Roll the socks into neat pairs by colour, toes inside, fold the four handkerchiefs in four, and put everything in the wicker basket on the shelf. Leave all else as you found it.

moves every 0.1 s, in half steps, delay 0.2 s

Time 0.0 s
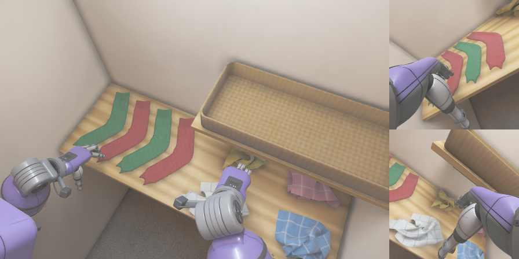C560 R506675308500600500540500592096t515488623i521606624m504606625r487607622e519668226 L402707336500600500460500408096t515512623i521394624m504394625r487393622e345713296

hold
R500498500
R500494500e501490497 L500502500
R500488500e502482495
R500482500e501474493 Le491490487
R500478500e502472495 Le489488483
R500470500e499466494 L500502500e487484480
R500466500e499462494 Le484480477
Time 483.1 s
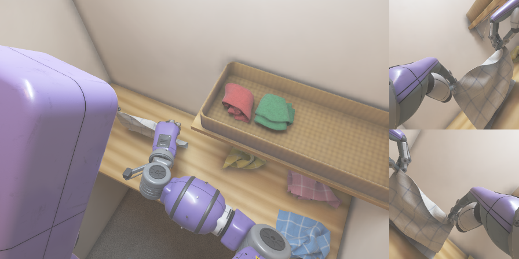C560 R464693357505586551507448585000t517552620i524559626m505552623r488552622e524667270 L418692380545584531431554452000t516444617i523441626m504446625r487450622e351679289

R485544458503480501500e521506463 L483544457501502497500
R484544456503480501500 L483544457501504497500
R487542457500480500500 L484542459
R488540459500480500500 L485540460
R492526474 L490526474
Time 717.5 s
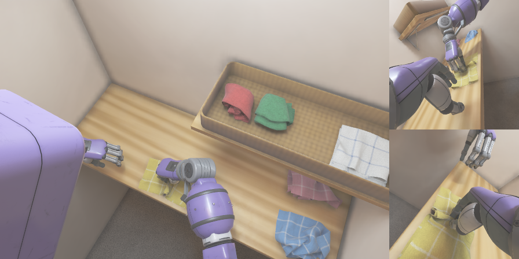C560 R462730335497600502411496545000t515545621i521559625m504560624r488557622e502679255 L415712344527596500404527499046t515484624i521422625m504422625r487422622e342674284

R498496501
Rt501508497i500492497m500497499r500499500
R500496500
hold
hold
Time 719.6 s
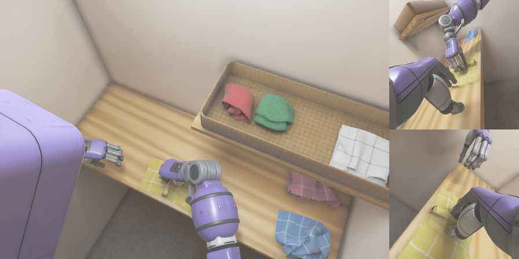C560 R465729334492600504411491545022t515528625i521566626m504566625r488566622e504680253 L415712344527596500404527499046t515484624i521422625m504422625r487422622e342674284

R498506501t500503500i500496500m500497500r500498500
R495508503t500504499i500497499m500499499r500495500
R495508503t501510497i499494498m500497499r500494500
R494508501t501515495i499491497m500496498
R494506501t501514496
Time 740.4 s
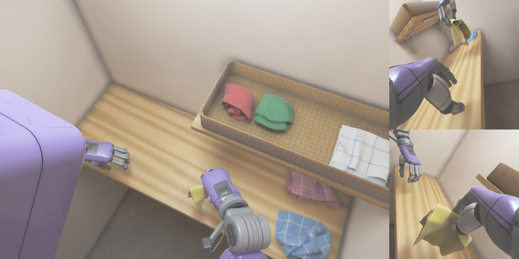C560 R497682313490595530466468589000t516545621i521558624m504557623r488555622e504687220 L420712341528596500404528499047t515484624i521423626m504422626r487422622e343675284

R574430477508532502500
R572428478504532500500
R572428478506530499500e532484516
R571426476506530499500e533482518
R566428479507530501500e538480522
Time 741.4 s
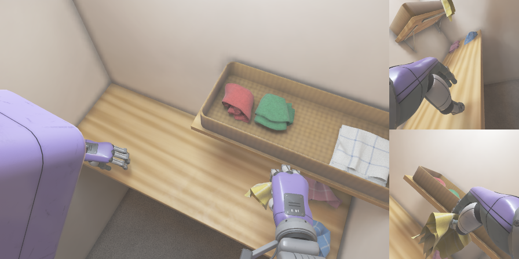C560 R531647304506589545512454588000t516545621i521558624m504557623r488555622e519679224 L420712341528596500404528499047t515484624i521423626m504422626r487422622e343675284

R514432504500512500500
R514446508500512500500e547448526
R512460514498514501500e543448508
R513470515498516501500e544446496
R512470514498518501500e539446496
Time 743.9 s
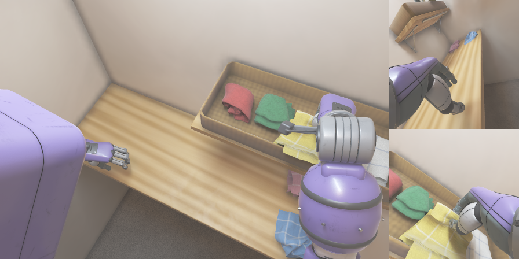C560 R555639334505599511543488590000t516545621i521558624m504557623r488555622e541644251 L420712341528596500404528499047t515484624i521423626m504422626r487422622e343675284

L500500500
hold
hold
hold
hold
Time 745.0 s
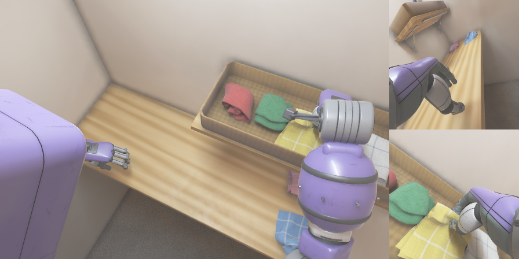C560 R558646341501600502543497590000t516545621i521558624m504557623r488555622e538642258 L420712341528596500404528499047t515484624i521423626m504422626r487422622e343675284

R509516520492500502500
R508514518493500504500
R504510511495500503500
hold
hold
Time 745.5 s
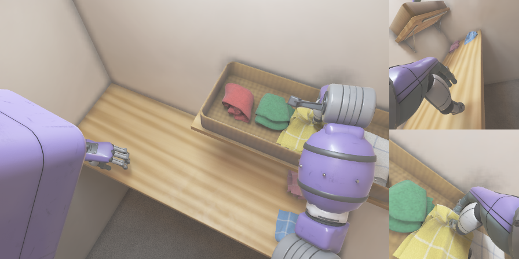C560 R560650346498600495543505590000t516545621i521558625m504557623r488555622e536639264 L420712341528596500404528499047t515484624i521423626m504422626r487422622e343675284

R500500500
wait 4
Rt501506498i500493498
R501500502t500505498
Rt500501500i500496499m500501501r500502500
Rt499493502i500501500m500504502r500505500
Rt499488503i500504501m500505502r500507500
Rt499487503i500505501r500506500
Rt500492501
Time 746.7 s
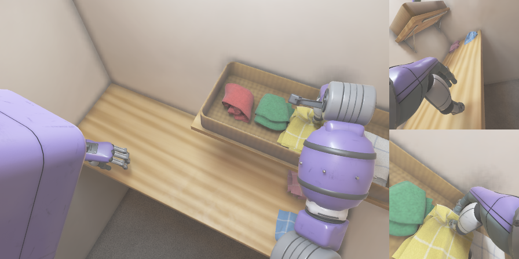C560 R561650346498600495543505590000t516543622i521558625m504558624r488557622e536638264 L420712341528596500404528499047t515484624i521423626m504422626r487422622e343675284

Ri500501500
hold
R500498500t500498500i500502500m500502500r500502500
R500496500t500497500i500503500m500504500r500503500
R500494500502500499500m500503500
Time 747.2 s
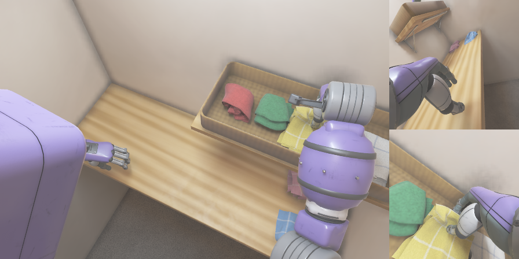C560 R561650346498600495543505590015t515531624i521562626m504562625r487563622e536638264 L420712341528596500404528499047t515484624i521423626m504422626r487422622e343675284

R499494498t500495500i500505500m500505500r500505500
R499492498503500498500t500498500i500502500m500502500r500502500
R499486498t500496500i500503500m500503500r500503500
R499480498503500498500t500498500i500502500m500503500r500502500
R498476497503500498500t500498500
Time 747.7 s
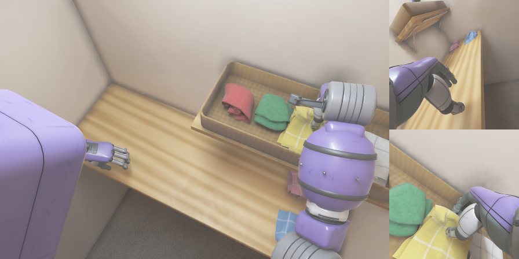C560 R560648346499600497543503590025t515527624i521567626m504567625r487568622e537638263 L420712341528596500404528499047t515484624i521423626m504422626r487422622e343675284

R500476496505500497500t500498500i500502500r500502500
R500474496
R498476497506500499500
R494474494508500498500
R491474489509500495500
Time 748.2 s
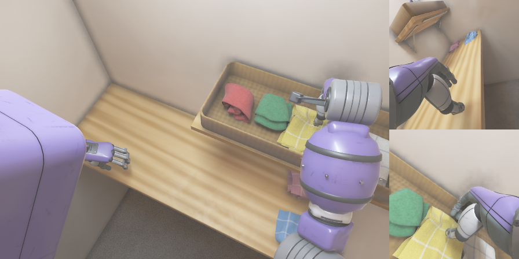C560 R560642345501600501543498590031t515524624i521570626m504570625r487570622e538637263 L420712341528596500404528499047t515484624i521423626m504422626r487422622e343675284

R491472484509500495500
R490474483509500495500
R490474483510500497500
R489474485510500497500
R489474485510500497500
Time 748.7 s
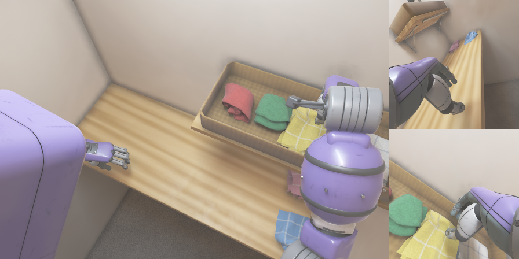C560 R558635342505599509543490590031t515524624i521570626m504570625r487571622e539638260 L420712341528596500404528499047t515484624i521423626m504422626r487422622e343675284

R489476485509500495500
R495484491
R498494497502500499500
hold
hold
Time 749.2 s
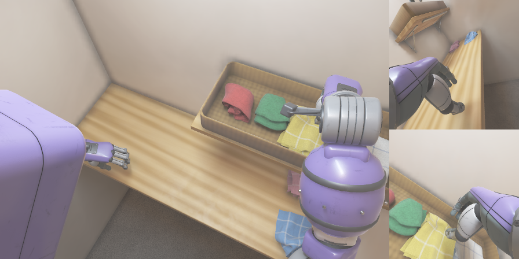C560 R556630339508598516543482589031t515524624i521570626m504570625r487571622e540639257 L420712341528596500404528499047t515484624i521423626m504422626r487422622e343675284

R522490494497502502500
R545480486493504504500
R558476481490504506500
R556478482490504506500
R556478482489504504500
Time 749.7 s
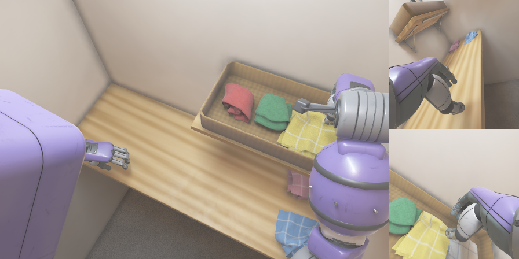C560 R562628337506599513544486588031t515524624i521570626m504570625r487571622e541636257 L420712341528596500404528499047t515484624i521423626m504422626r487422622e343675284

R551478485490504503500
R534486490
hold
hold
R498500501500500500500
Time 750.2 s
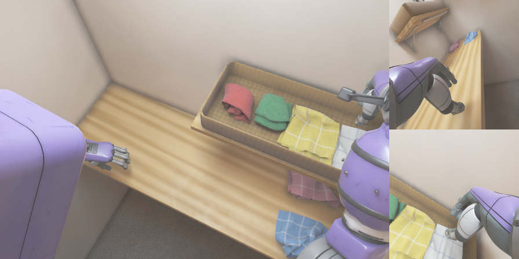C560 R573623333503600505547494588031t515524624i521570626m504570625r487571622e543627258 L420712341528596500404528499047t515484624i521423626m504422626r487422622e343675284

R500500500
hold
R495500496502498499500i500499500r500499500
R474502482508486498500t500501500
R448504465516474496500t500502500i500498500m500499500r500498500
R435504454519468494500t501504499i500497499
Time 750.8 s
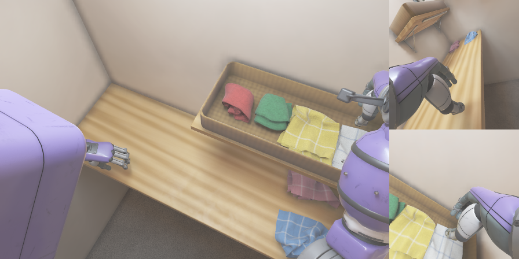C560 R572623333503600506546493589031t515524624i521570626m504570625r487570622e543627258 L420712341528596500404528499047t515484624i521423626m504422626r487422622e343675284

R431502451519466494500t500501500i500498500m500498500r500498500
R432502453519466494500t500502500i500498500
R431506454520464495500t501506499i500496499m500498499
R425514457517468497500t500499501i500499500m500499500r500499500
R419520458516470500500t500503500i500497500m500498500r500498500
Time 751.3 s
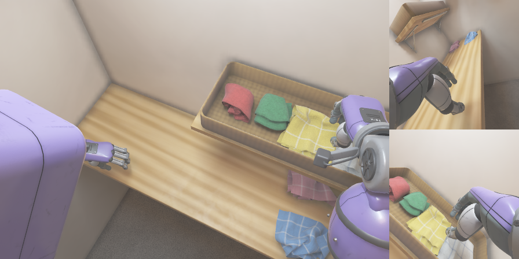C560 R554624321505596526515474595024t515527624i521566625m504568625r487568622e545643242 L420712341528596500404528499047t515484624i521423626m504422626r487422622e343675284

R413524459516472500500t499498501i500501501
R415524459515474503500t500503500i500499500
R416526460515474503500t501508498i500496499m500497499r500499500
R419530463514474501500t500502500i500498500m500499500r500499500
R441556476510482501500t500505498i500496499m500498499r500499500
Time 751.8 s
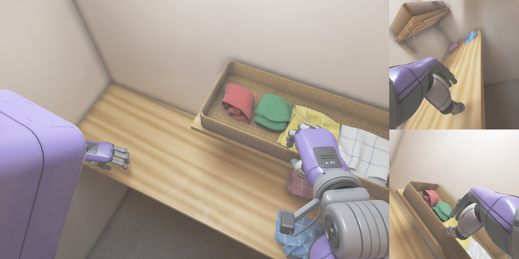C560 R533630311497592540493460591019t515530624i521564625m504565625r487566622e540657231 L420712341528596500404528499047t515484624i521423626m504422626r487422622e343675284

R464584488504490503500t499498500i500501500m500501500r500498500
R479602496501494502500t500504499i500498499m500499500e432572453
R482604496t500496502i500502501m500501501r500498500e427566452
R482600496501496502500t500501500i500499500m500499500e427556452
R486602496500498500500t500498501i500501501m500499500r500498500e431546451
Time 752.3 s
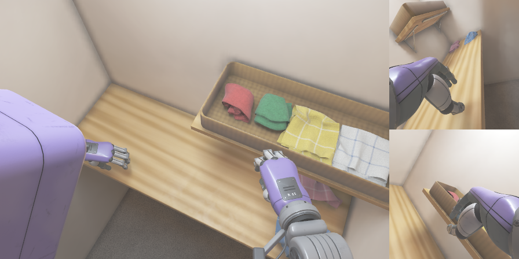C560 R523647308493589544484455588014t515534623i521561624m504564625r488564622e529671222 L420712341528596500404528499047t515484624i521423626m504422626r487422622e343675284

R508606493493508499500t500501500m500499500r500499500
R533602489486518499500t500506499i500497499m500498500r500498500
R548604487481522499500t500499500i500499500m500499500r500499500
R549606486478522498500t500503499i500497499r500498500
R549604486478522498500t500498501i500500501m500499500e471512484
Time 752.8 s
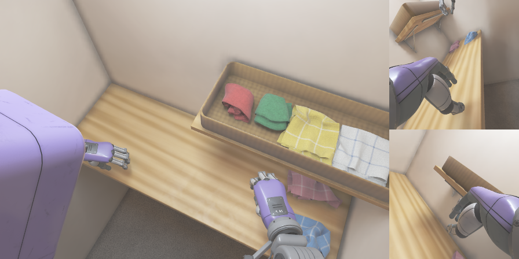C560 R527676305496592538492462592010t515536623i521560625m504562625r488561622e512682208 L420712341528596500404528499047t515484624i521423626m504422626r487422622e343675284

R549600486480522497500m501500500
R547588490484522500500t500505499i500498500m500498500
R546576492485522502500t500501500i500498500m500496500r500499500
R545566495487520501500t500503499i500497499m500499500
R546566497487520501500t500498501i500499500m500499500r500498500
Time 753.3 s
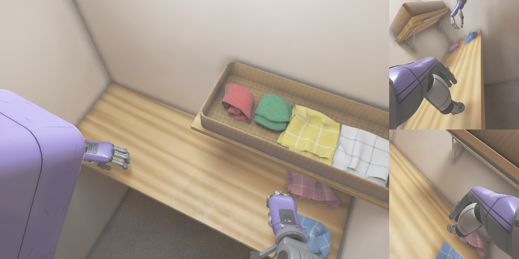C560 R538699302501597524508476597009t515536624i521559625m504561625r488560622e507684206 L420712341528596500404528499047t515484624i521423626m504422626r487422622e343675284

R544564496488520502500t500499500r500499500
R545566495488520502500t500504499i500497499m500498499r500499500
R545566495487520501500t500499500i500501500m500499500r500499500
R543562494487518501500t500504499i500498499
R526538497491512500500t501508498i500496499m500498500
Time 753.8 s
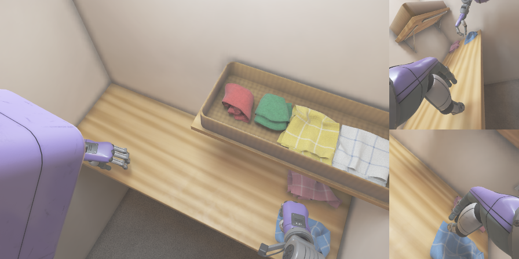C560 R550716300503599512526488596005t515538623i521556625m504559625r488558622e506685209 L420712341528596500404528499047t515484624i521423626m504422626r487422622e343675284

Rt501514495i499492497m500497498
Rt501512496
R500498500t499494502i500503501m500501501
R500502500t500494502i500502501
R503508498498502501500t500494502i500503501r500501500
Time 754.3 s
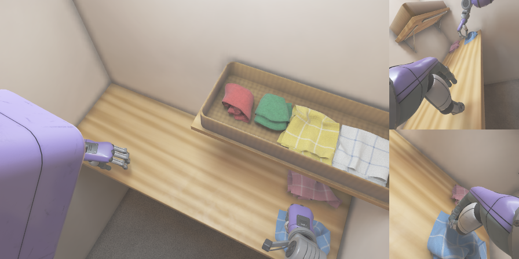C560 R554723300503600506533493594000t515544622i520554624m504556623r488557622e506685212 L420712341528596500404528499047t515484624i521423626m504422626r487422622e343675284

R504516495497502502500t500494502i500504501m500502501r500503500e495504507
R503520494495502503500t500493501i500506501m500504500r500505500
R503522494495502503500t500493501
R503520496496502500500t500496500
R502518499
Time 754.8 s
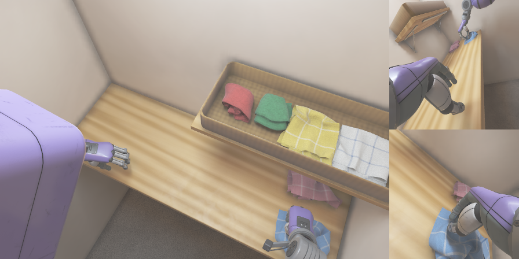C560 R555726299501600504534496594011t515534624i521560625m504560625r488561622e505686213 L420712341528596500404528499047t515484624i521423626m504422626r487422622e343675284

R500516500498500501500
R500514500
R500508500
R497504502
R484502512500496500500
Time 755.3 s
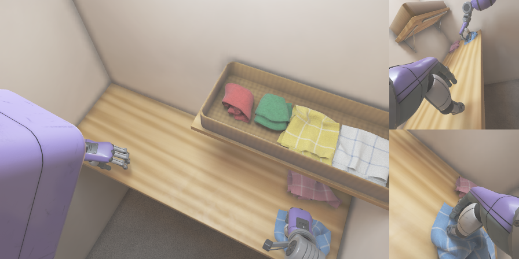C560 R555730298501600502534498594015t515532624i521562626m504562625r488562622e505686214 L420712341528596500404528499047t515484624i521423626m504422626r487422622e343675284

R468502520500492500500
R460502527500490500500
R458502528500490500500t501499500
R458502528500490500500
R457502526500490500500t502499501
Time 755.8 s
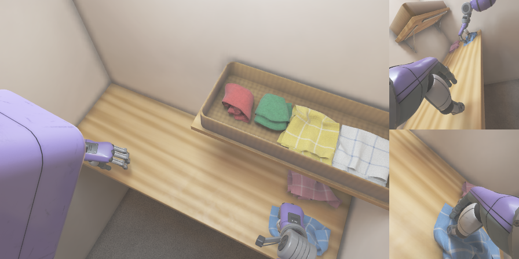C560 R549730302501600502529498596015t514532624i521562626m504562625r488562622e504687215 L420712341528596500404528499047t515484624i521423626m504422626r487422622e343675284

R455502530500486500500
R450502533500482500500
R448504534500480500500
R449504531501480502500t502500500
R447504532501480502500t503500500
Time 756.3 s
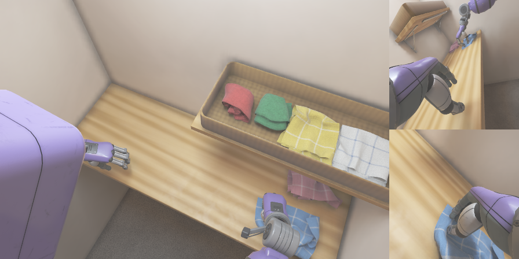C560 R537730311501600502516498599016t514531625i521562626m504562625r488562622e502688220 L420712341528596500404528499047t515484624i521423626m504422626r487422622e343675284

R450504530500482500500
R468504520500488500500
hold
Rt502501500
hold
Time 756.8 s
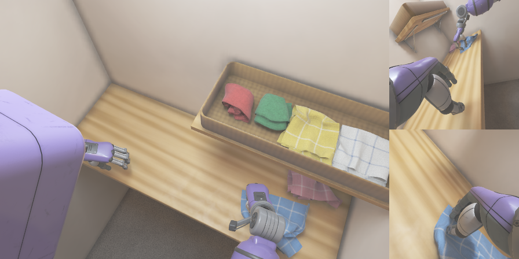C560 R528730316501600502504498600016t515531625i521562626m504562625r488562622e502688223 L420712341528596500404528499047t515484624i521423626m504422626r487422622e343675284

hold
Rt502501499
R494504501500498500500t501501499 L502500499500498500500t500501500i500498500m500499500r501499500
R477504508500486500500e495500507 L508502486501496497500
R457502517500474500500 L517504472501492493500t500502500i500498500m500498500r500498500
R448502522500468500500i501501500 L519506464501492490500t500502500i500498500
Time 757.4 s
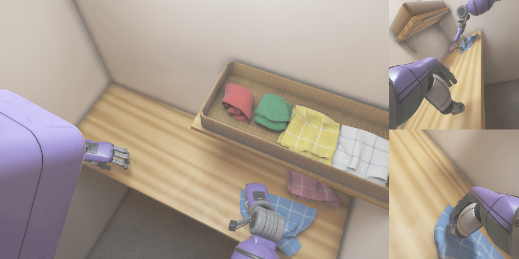C560 R526730317501600502500498600014t516532624i520561625m504562625r488562622e501688224 L421712340528596501404528498048t515485624i521421626m504421626r488421622e343675283

R448502522500466500500t500499501 L519506464501492490500t500502500i500498500m500498500r500498500
R447502523500464500500 L521506463501492490500t500502500i500498500m500498500r500498500
R447502523499466503500t500499501 L522506465501490490500t500502500i500498500m500498500r500498500
R445502517499464503500 L521506463501490490500t500503500i500498500m500498500r500498500
R449502511500464500500 L519506464501492490500i500498500m500498500r500498500
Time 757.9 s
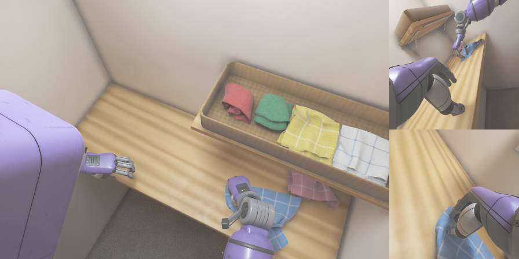C560 R513730323500600502471498596016t515531625i521562625m504562625r488562622e503687229 L426713331536593504407536491053t515487624i521419626m504419626r487418622e343678271

R450504505500464500500 L521506463501492490500t500503500i500498500m500497500r500497500
R450504505500464500500 L521506463501492490500i500498500
R450504505501464502500t501501500 L521506463499490489500t500502500i500498500m500497500r500497500
R449504503501464502500 L520508466501492490500t500502500i500498500
R451504498499464503500 L519516473501492490500t500503500i500497500m500498500r500498500
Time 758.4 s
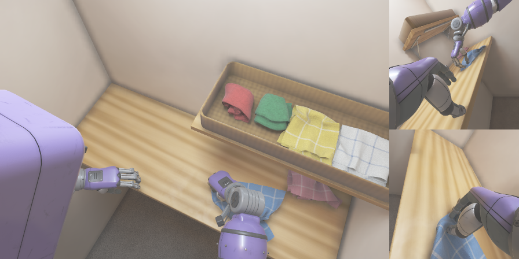C560 R500730325500600502443499582016t515531625i521562625m504562625r488562622e505685234 L432715322544590508412544484060t515491624i521416626m504415626r487415622e345680259

R454504492498462501500t501501499 L520522482503494489500m500498500r500498500e523510464
R457504490500462500500 L518528487502496487500t500503500i500498500m500498500r500498500
R459504489500464500500 L518528487503496489500i500498500m500497500r500497500
R459502489501464502500 L517528486503494489500t500502500i500498500
R459502489499464503500 L519528485503494489500t500503500i500497500m500497500r500497500
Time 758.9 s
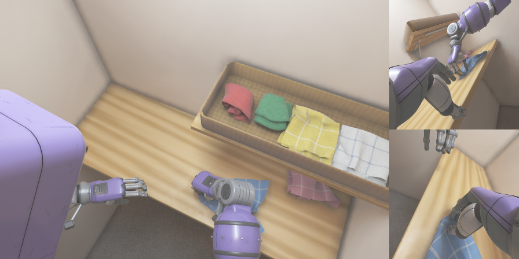C560 R490730324500600501421499562015t515532624i521562625m504562625r488562622e506685237 L437719318551585512417552481066t515494624i521413626m504413626r487412622e349681251

R462502485498464501500i499501500 L519530485503496489500
R464502481500466500500t501501501 L518528487503496489500t500503500i500497500m500498500r500498500
R465502478500466500500 L518528487502496487500r500498500
R467502477500466500500t501502500i500498500m500499500r500496500 L517526486503496489500e525506484
R480504484498478501500t501507498i500495499m500497499r500493500 L511518491502496495500e511502491
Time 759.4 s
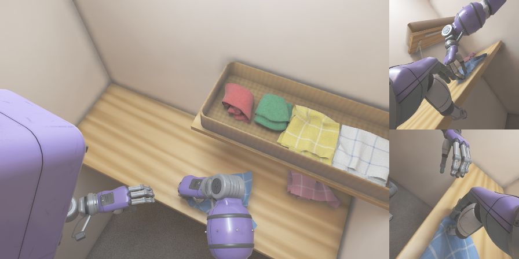C560 R480730320499600501406499535015t515532624i520562625m504562625r488562622e506684241 L442726314558579517423561479073t515497624i521409626m504409626r487409622e356683245

R492504493i500494499 L505508497501498497500
Rt500504499i500497500
Rt500499500
Ri500501501m500500501r500499500
Rt500498501
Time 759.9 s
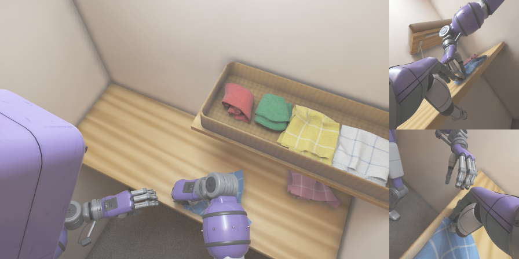C560 R476730317498600500403498523007t515536623i520557625m504559624r488555622e505683243 L444729313562577519427564478074t515498624i521408626m504409626r487408622e359684243

R504496500500502500500t500497501i500503500m500501501r500502500
R507490501500504500500t500496501i501505500m500503500r500506500
R507486501500506500500t500493501i501508500m500506500r500509500e498502497
R509484500500506500500r500509500
R515482498500514500500m500504500
R525478500500524500500
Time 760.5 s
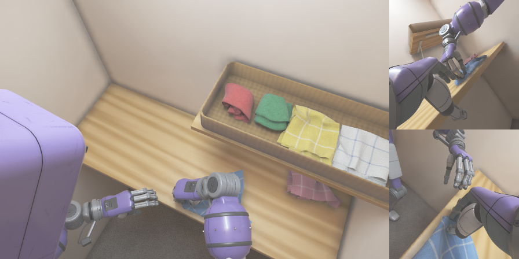C560 R477728317498600500403498525017t515531624i521563625m504563625r488562622e506683242 L444729313562577519427564478074t515498624i521408626m504409626r487408622e359684243

R529478498501530502500
R527476499501530502500
R527478499501530502500
R527478499501528502500
R518486499501518502500
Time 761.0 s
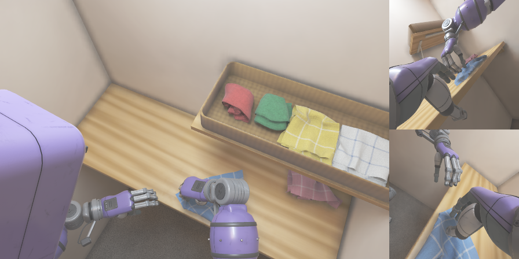C560 R483723317498600501411497545022t515528625i521566625m504566625r488566622e507684237 L444729313562577519427564478074t515498624i521408626m504409626r487408622e359684243

hold
hold
R500502500
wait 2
R493512508497504495500
R488524516495508491500
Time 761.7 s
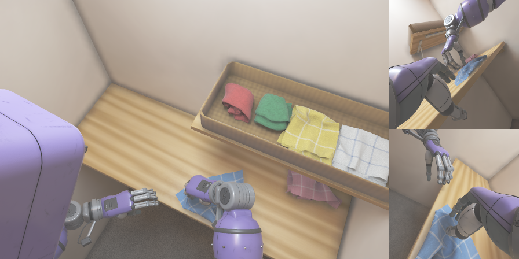C560 R486720317497600502416496555022t515528625i521566625m504566625r488566622e508684233 L444729313562577519427564478074t515498624i521408626m504409626r487408622e359684243

R485530522494510490500
R487530521492510491500
R490526515
R493522504498502497500
R500518500
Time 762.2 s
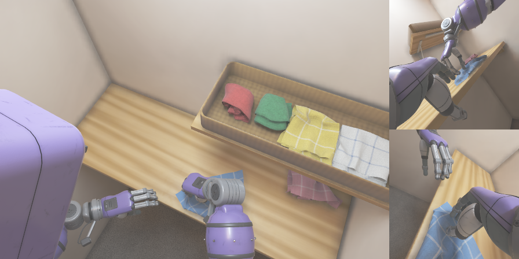C560 R484726321503600498420504560022t515528625i521566625m504566625r488566622e505685237 L444729313562577519427564478074t515498624i521408626m504409626r487408622e359684243

R500518500
R500512500
R497504499500498500500
R494504494500490500500
R490504490500482500500
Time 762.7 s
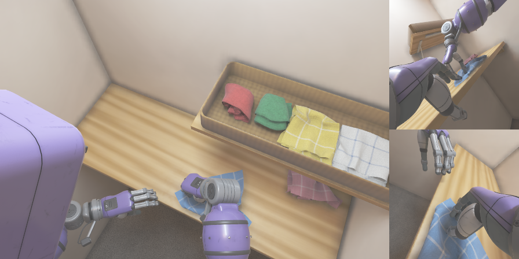C560 R483730321505600497420506560022t515528625i521565625m504566625r488566622e503685238 L444729313562577519427564478074t515498624i521408626m504409626r487408622e359684243

R486502487500476500500
R485502486498474501500i499502501
R485502486498474501500
R486504487499476498500i500503502
R486504487499478498500i500503501
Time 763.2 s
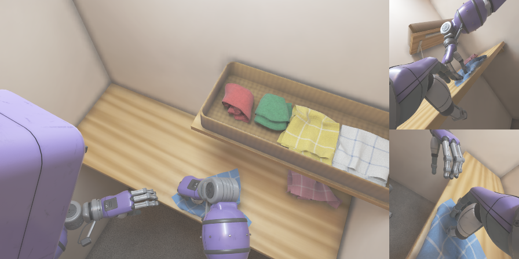C560 R480730319505600498411505546022t515528625i521564625m504566625r488566622e505684239 L444729313562577519427564478074t515498624i521408626m504409626r487408622e359684243

R485504486500478500500i501504501
R487504485498478501500
R488504486499478498500i501505501
R488504486499478498500
R488504486500478500500
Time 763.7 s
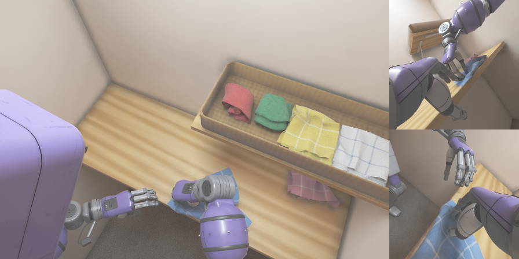C560 R477730316505600499404505528022t515528625i521565625m504566625r488566622e506684241 L444729313562577519427564478074t515498624i521408626m504409626r487408622e359684243

R492504491498486501500
Ri501504501
hold
R499504498
R499504498499498498500i500505501
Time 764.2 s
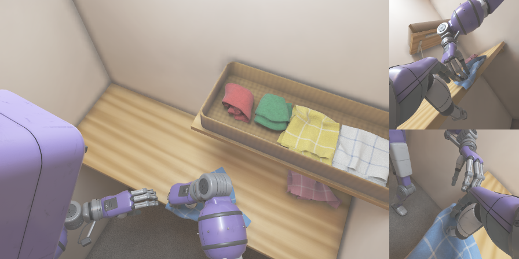C560 R475730314505600499401505516022t515528625i521565625m504566625r488566622e506683242 L444729313562577519427564478074t515498624i521408626m504409626r487408622e359684243

R497504495499494498500
R494504494500490500500
R493504492500488500500
R492504493500486500500i501504501e493502504
R491504492499486498500
R491504492499488498500
